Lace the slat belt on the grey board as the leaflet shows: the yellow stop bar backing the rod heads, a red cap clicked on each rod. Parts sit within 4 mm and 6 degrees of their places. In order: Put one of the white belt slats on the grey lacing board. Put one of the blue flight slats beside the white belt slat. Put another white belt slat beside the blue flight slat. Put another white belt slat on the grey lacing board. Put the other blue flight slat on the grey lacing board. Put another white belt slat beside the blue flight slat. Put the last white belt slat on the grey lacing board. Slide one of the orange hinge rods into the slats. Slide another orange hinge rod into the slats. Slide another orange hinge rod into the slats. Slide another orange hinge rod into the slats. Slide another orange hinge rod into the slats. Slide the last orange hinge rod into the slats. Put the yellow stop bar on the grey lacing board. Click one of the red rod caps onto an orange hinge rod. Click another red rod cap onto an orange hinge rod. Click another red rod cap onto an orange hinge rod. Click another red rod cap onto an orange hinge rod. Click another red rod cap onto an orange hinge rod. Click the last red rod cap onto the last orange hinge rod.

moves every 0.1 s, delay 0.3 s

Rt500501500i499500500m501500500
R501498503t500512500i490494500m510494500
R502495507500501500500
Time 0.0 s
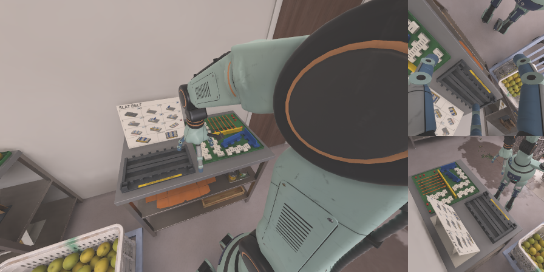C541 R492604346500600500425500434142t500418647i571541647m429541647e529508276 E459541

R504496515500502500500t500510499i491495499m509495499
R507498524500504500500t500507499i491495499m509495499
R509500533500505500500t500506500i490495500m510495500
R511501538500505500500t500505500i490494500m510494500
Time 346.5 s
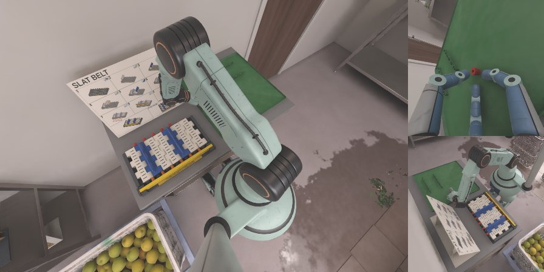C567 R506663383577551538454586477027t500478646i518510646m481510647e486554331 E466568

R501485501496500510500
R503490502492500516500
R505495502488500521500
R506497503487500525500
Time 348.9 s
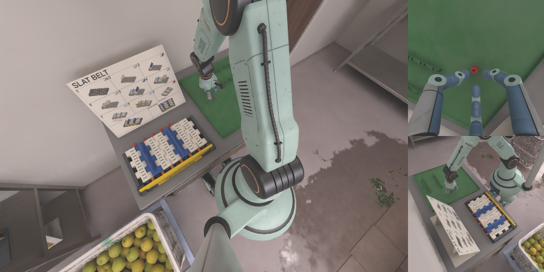C567 R509656384528595513415531457028t500478646i518511646m481511647e512528327 E466568

R495502497513500474500
R497502497511500478500
R498506497509500484500
R498509498506500490500
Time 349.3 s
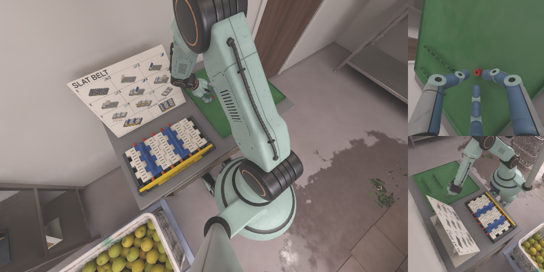C567 R508656383562573531435569467028t500478646i518511646m481511647e497538327 E466568

R499507499503500494500
R500503500
hold
hold
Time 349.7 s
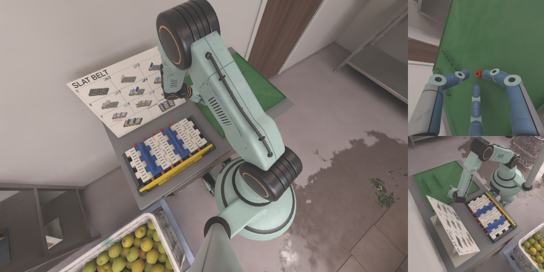C567 R507658382573558537448582475028t500478646i518511646m481511647e490546329 E466568

R505503502
R510506505
R511507506
R509505505
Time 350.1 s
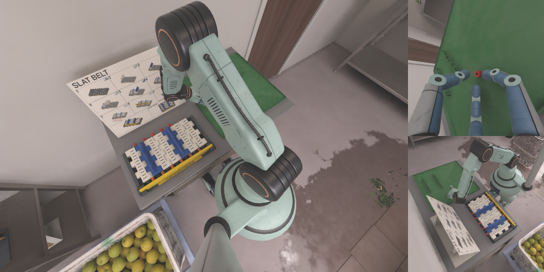C567 R509659383573557537448582475028t500478646i518511646m481511647e490547329 E466568

R506503503
R503502502
hold
hold
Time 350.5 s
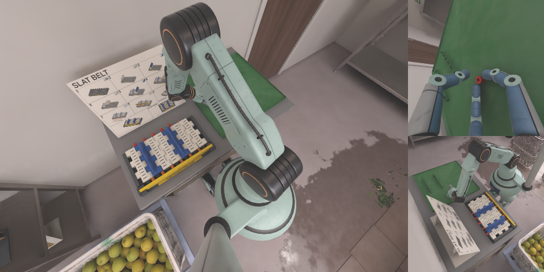C567 R512661385573557537448582475028t500478646i518511646m481511647e491548332 E466568

hold
Rt500504500i497498500m505497499
hold
Rt500504500i496498500m505497500
Rt500504500i496498500m504498500
Rt500504500i496498500m504498500
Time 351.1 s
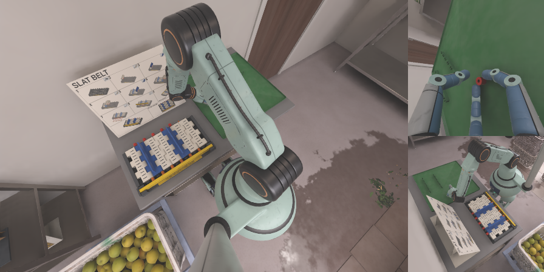C567 R512662385573557537448582475024t500480646i517510646m483510647e492549332 E466568

Rt500504500i501500500m500499500
Rt500504500i501501500
Rt500504500m500501499
Rt500504500
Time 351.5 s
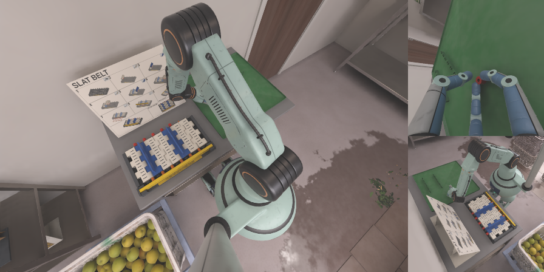C567 R512662385573557537448582475016t500485646i515508647m486508647e491549332 E466568

Rt500505500
Rt500504500
Rt500505500
Rt500501499i496498498m502498499
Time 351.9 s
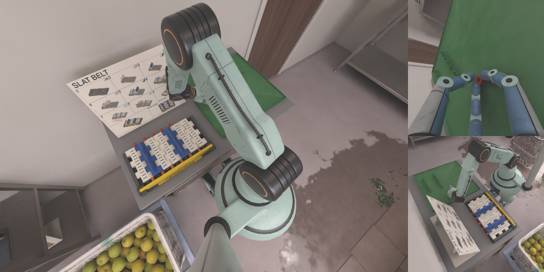C567 R512662385573557537448582475014t500490646i516509647m486508646e492549332 E466568

Rt500503497i492495496m507496497
Rt500506495i487493493m512493494
Rt500507495i487493493m513493493
Rt500505497
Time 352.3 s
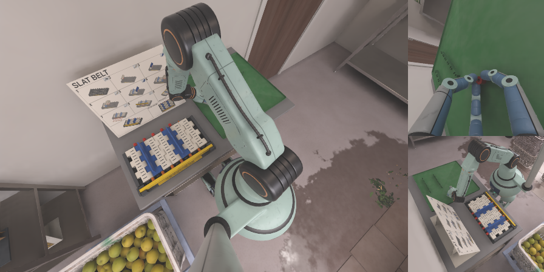C567 R512662385573557537448582475010t500495646i515508646m486508646e492549332 E466568

Rt500504498m513496493
hold
Rm513497494
Ri488496494
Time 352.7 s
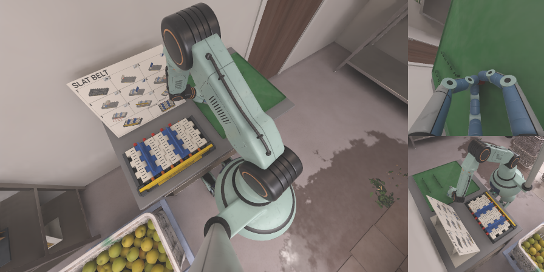C567 R512662385573557537448582475004t500498643i513505645m487504645e492549332 E466568

hold
hold
R500488500503503503500
R500478500507507508500
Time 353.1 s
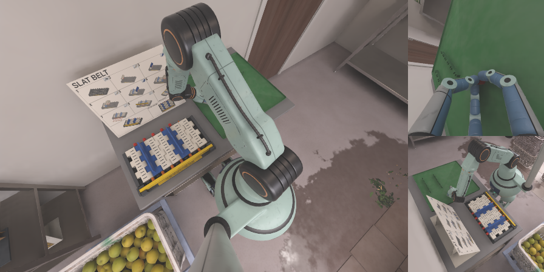C567 R512662385573557537448582475004t500498643i513505645m487505645e492549332 E466568

R501483499514514517500i487497494
R501493498521522525500
R501497499523527529500m513497493
R501498499521529529500t500503499
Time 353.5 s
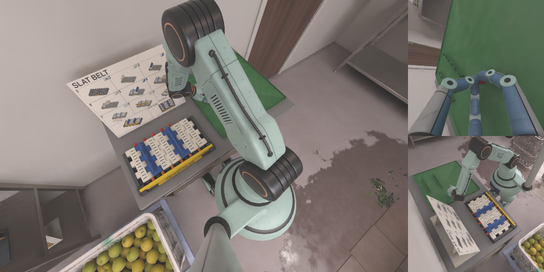C567 R512656385570561536440578485004t500498643i513505645m487505645e495541329 E466568

R502498499519531529500
R501499499518532529500
R501499499516533528500
R502499499514534527500m514498493
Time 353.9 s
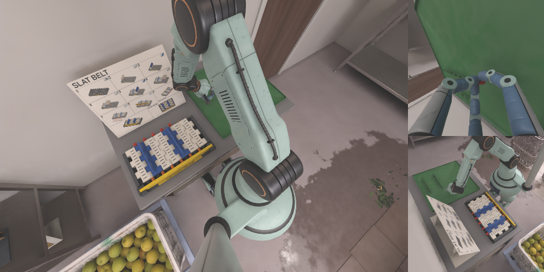C567 R512655384555577533418543537004t500498643i513505645m487505645e504532326 E466568

R502499499512536527500
R501499498509536527500
R501499498507537527500
R502500499506538526500
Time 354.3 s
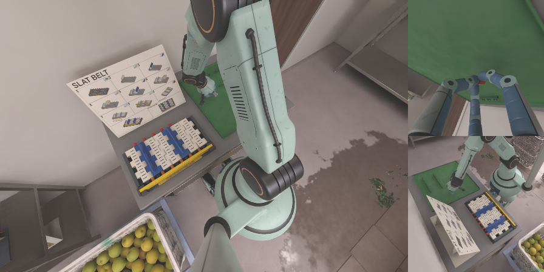C567 R512655383534590529447493584003t500499643i513505645m487505645e511526324 E466568

R502504499503537524500
R501508499501534522500
R501513500500521513500
R501517500500507505500
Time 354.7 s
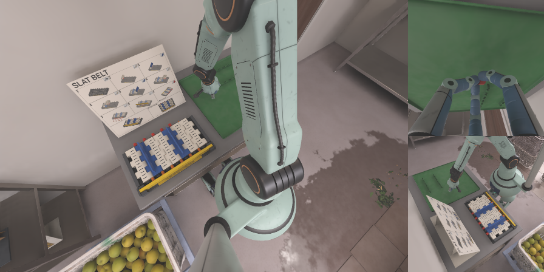C567 R512655383515596525499475597003t500499643i513505645m487505645e518522323 E466568

R500516500
R500512499
R500506499
hold
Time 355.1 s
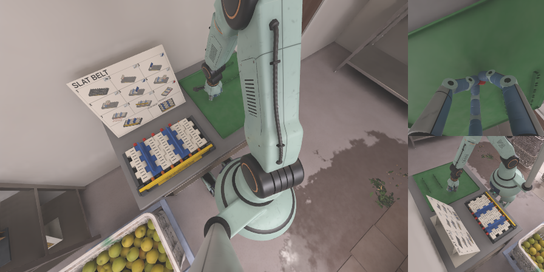C567 R512661382505597523528477593003t500499643i513505645m487505645e519526327 E466568

Ri486497493
hold
Rt500502499i490498495m510498495
Rt500501500i496499499m504499499
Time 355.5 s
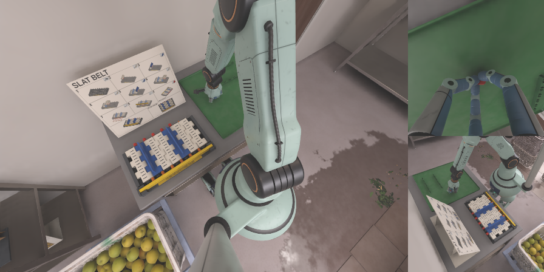C567 R512664382505597523528477593003t500499643i513506645m487505645e519526328 E466568

Rt500499500i501500500m499500500
Rt500497500i503501500m498502500
Rt500495500i504502500m496503500
Rt500483502i508506500m492506500
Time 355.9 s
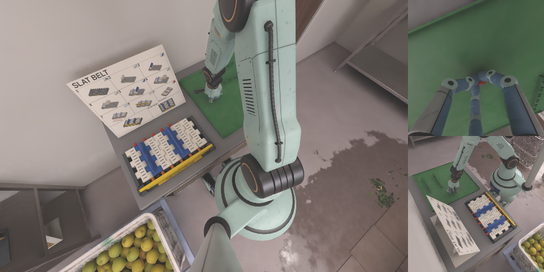C567 R512664382505597523528477593005t500498644i514506645m487506646e519526328 E466568

Ri506505501m494505501
Rt500488502i502503501m499502501
R500499500i498500501
R500493500t500496501
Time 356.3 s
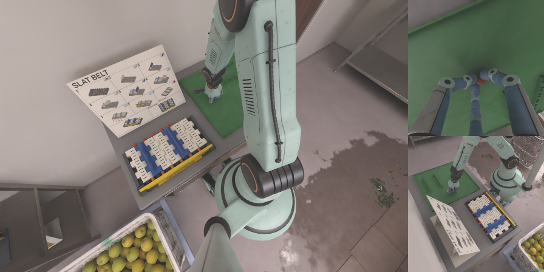C567 R512664382505597523528477593021t500487645i519509645m481510646e519526328 E466568

R500487500t500496502
R500483500t500499501
R500484500
R500490500
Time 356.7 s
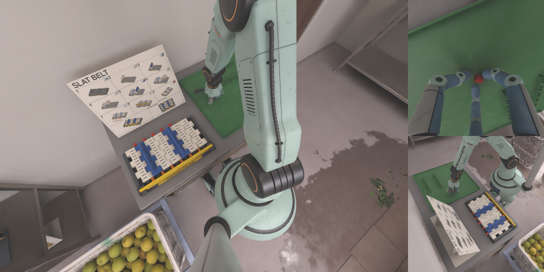C567 R512661382505597523528477593027t500479646i519511647m481511647e520525326 E466568

hold
hold
hold
R500493501499493498500
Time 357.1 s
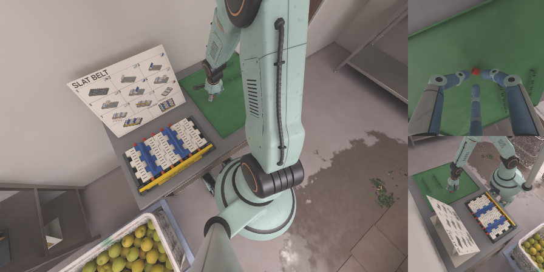C567 R512656382505597523528477593027t500479647i519510647m481510647e521522324 E466568

R500488502498483496500
R500490502496469494500
R501497502495458492500
R501500502495453491500
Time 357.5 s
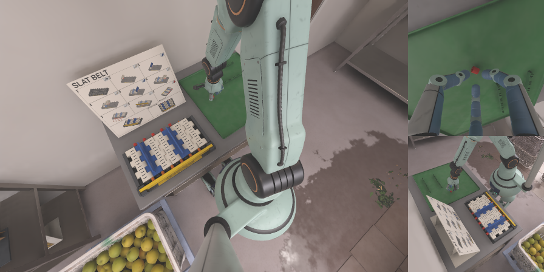C567 R512653383505598522509478597027t500479647i519510647m481510647e521521322 E466568

R501500503495452492500
R500500503495452493500
R500500502495452493500
R501500502495451493500
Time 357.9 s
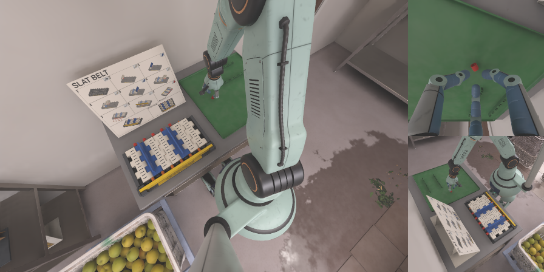C567 R512653383503598517449487585027t500479647i519510647m481510647e522521323 E466568

R501500502495452494500
R501500503495452495500
R501500503496451496500
R501500503496451497500
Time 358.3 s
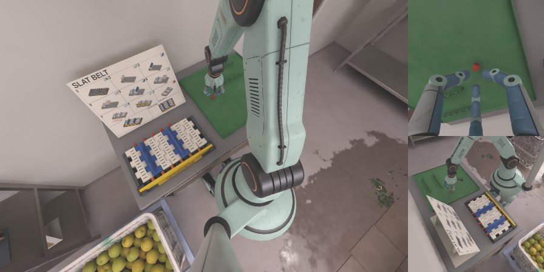C567 R512653384502599511402500521027t500479647i519510647m481511647e523522325 E466568

R500500502496451497500
R500500503496451497500
R501500503496450498500
R501501502497451499500
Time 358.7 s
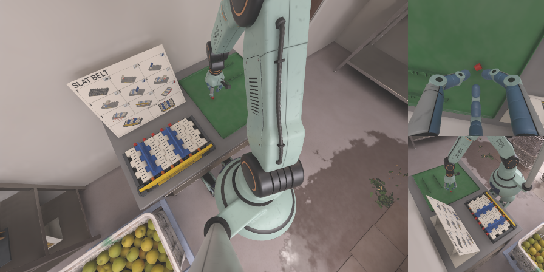C567 R513653385501600506413504450027t500479647i519510647m481511647e523524327 E466568

R501502502497453500500
R501508502498467500500
R500515501499482500500
R500513500499491500500
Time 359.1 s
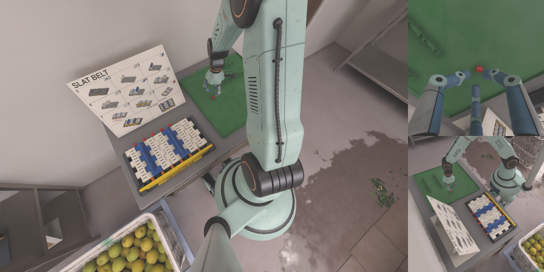C567 R513653386500600501466501406027t500479647i519510647m481511647e523526329 E466568

R500506500500496500500
hold
hold
hold
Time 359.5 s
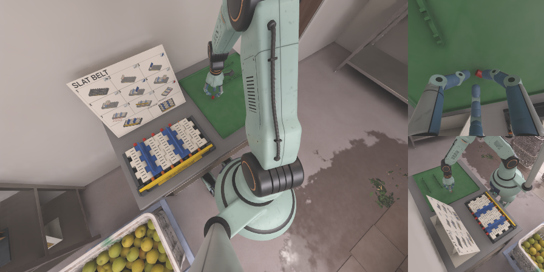C567 R513658386500600500478500402027t500479647i519510647m481511647e523529332 E466568

R500506501500502500500
R501512502500504500500
R501514503500505500500
R501512502500505500500
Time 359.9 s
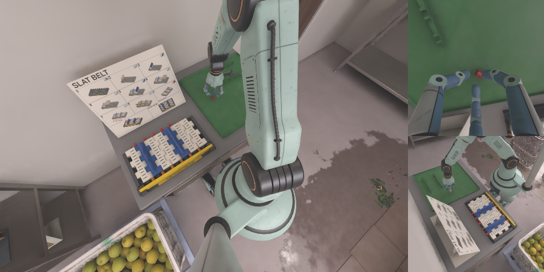C567 R513659387500600500477500403027t500479647i519510647m481511647e523529333 E466568

R501508501
R501504501500501500500
hold
R500500500
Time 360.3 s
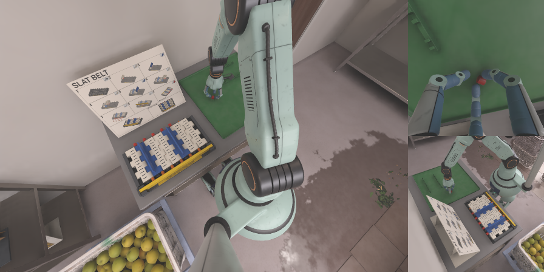C567 R514664387500600500471500404027t500479647i519510647m481511647e523532335 E466568

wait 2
Rt500506500i496498500m505498500
hold
Rt500506500i495498500m505497500
Rt500506500i495497500m505497500
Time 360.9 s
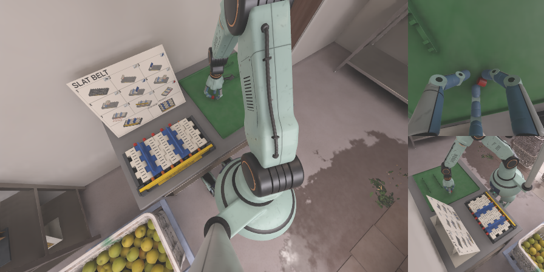C567 R514664387500600500471500404025t500480647i518510647m482510647e523533336 E466568

Rt500506500i499500500m501499500
Rt500506499m500500499
Rt500506499
Rt500505500
